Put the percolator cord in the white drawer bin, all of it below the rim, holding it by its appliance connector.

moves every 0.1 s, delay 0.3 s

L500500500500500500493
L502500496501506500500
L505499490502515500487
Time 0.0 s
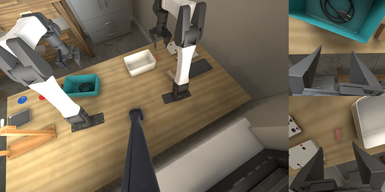C570 R528632387500600497404499471075 L387633345501600499404501471075

L507499481503526500500
L511498476505535499487
L513497473505541499500
L514498471505544499487
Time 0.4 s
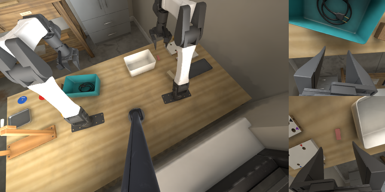C570 R528632387500600497404499471075 L387634343502600499402501482055

L513500470505545499500
L511502470505545499486
L511503470505545499500
L512503468504545499492
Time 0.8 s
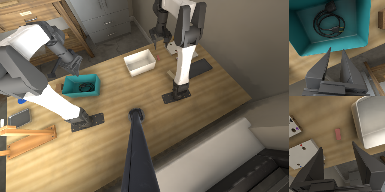C570 R528632387500600497404499471075 L391633332503600503406502535029

L513503469503543499500
L512503471503541499495
L510502476503534499500
L508502482502525499500
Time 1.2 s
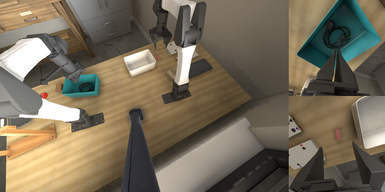C570 R528632387500600497404499471075 L394634321506600504435501576004

L506501488501515499500
hold
L503501496500503499500
hold
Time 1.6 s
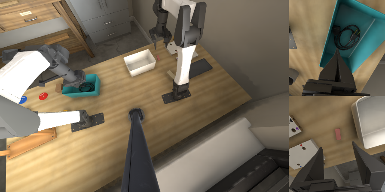C570 R528632387500600497404499471075 L398634312509600505476497597000

hold
L504509498497502496500
L507522498492502493500
L507534496487502492500
L505541493483501494500
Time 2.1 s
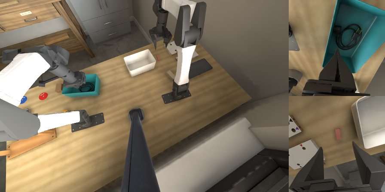C570 R528632387500600497404499471075 L398635311509600505479497598000

L503540492486501497500
L502534494
L501526495
L500519497
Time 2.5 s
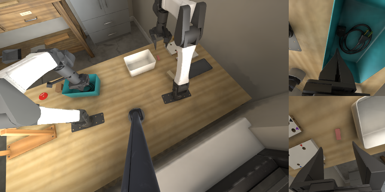C570 R528632387500600497404499471075 L400645310516598491481512597000

L497511499500500500500
L490504503502501500500
L485501504504500503500
L482500506506500506500
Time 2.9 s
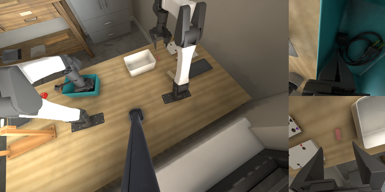C570 R528632387500600497404499471075 L400655309517597485482518597000

L482499508508500508500
L481498510508500509500
L485494510507500509500
L492488508504500508510
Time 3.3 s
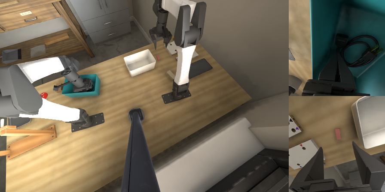C570 R528632387500600497404499471075 L396656310514598489481514597000

L495483505502500507509
L494479505501500507527
L488485504499502507500
L481497500497505508500
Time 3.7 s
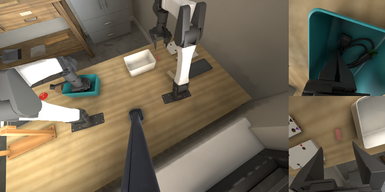C570 R528632387500600497404499471075 L391654313504600495480506598008

L479504498496506508500
L482506498497504506500
L488506497
L494505496498500502500
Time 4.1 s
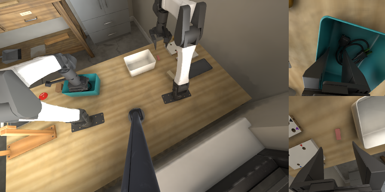C570 R528632387500600497404499471075 L388650313496600493482506598035

hold
hold
L496502500499501500500
L489503507503508495500
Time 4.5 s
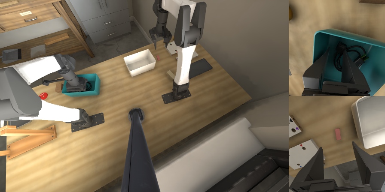C570 R528632387500600497404499471075 L383651313490599492485507599035

L483503515506514489497
L485506514507512487500
L491508510505506487500
L497511504502502490500
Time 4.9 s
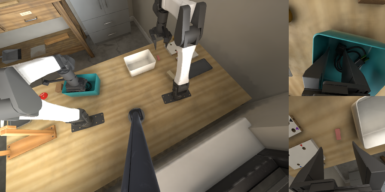C570 R528632387500600497404499471075 L383651313491599492487507599035

L500512500500500492497
L504508499
L507504499500499498497
L506501499501499499500
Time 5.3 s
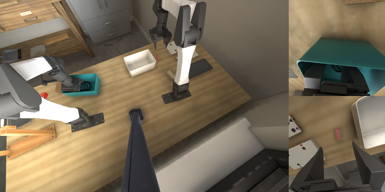C570 R528632387500600497404499471075 L378655316508600497500503600032

L505499502502500499474
L504498502503500500500
hold
L503499502
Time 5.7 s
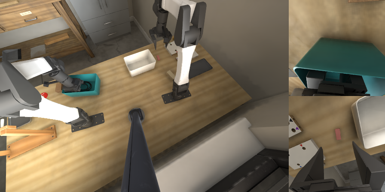C570 R528632387500600497404499471075 L379656316510599497500503600026

hold
hold
L504485503
L505471504503499500500
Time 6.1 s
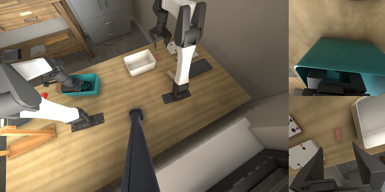C570 R528632387500600497404499471075 L380656316510599499500501600024

L505458503505497501500
L505452500508493502500
L507443495510489503500
L508435491513485504500
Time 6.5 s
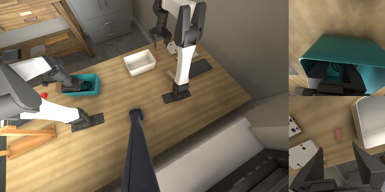C570 R528632387500600497404499471075 L381652316510599498499502600024

L511428488517480505500
L513426485520476504500
L515422483524473502500
L517419483527471499500
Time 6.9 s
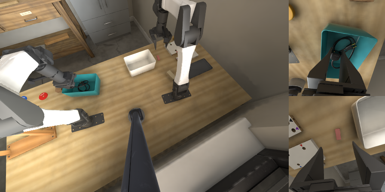C570 R528632387500600497404499471075 L382632314506599510487490599024

L519419487530470495500
L521423492531472492500
L525432499529476489500
L530440506527480487500
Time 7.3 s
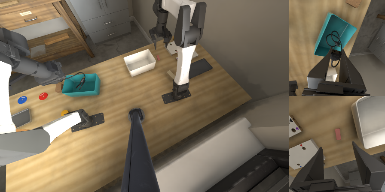C570 R528632387500600497404499471075 L387604309495592539455463582024

L537450511523486486500
L543457513521492486500
L549465519517498487500
L555473526512503489500
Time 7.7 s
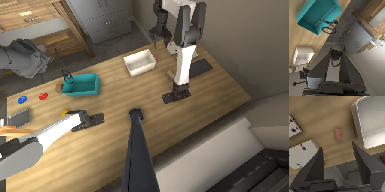C570 R528632387500600497404499471075 L397579309489574567427448545024

L562482531507509491500
L568490534503514493500
L569495533500517495500
L572500534499519496500
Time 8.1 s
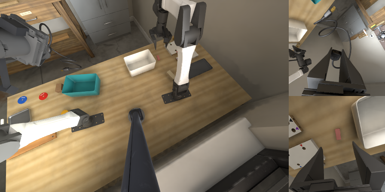C570 R528632387500600497404499471075 L415566315497560580417454532024

L573501533499520496500
L573503534499520496500
L571503534499519496500
L567503532499518496500
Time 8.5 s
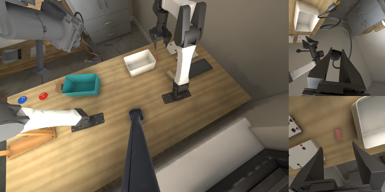C570 R528632387500600497404499471075 L440565327517560578422459548024

L561503529499517497500
L554502527499515498500
L546502523499513498500
L538502517499511498500
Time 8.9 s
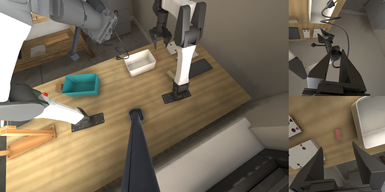C570 R528632387500600497404499471075 L466568339537562569435464567024

L527503511499508499500
L519502508500506499500
L512502505
hold
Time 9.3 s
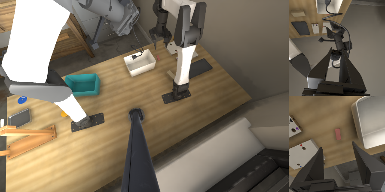C570 R528632387500600497404499471075 L483569348550562561445468577024

hold
hold
hold
hold
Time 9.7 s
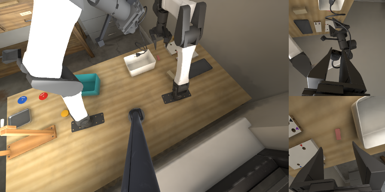C570 R528632387500600497404499471075 L487569350553561559448468580024

hold
hold
hold
hold
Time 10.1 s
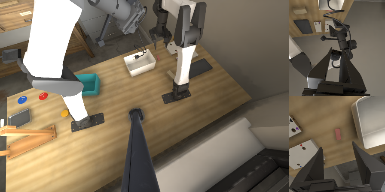C570 R528632387500600497404499471075 L487569350553561559448468579024

hold
hold
hold
hold
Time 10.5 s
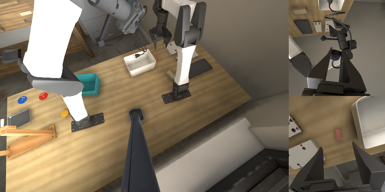C570 R528632387500600497404499471075 L487569350553561559448468579024

hold
hold
hold
hold
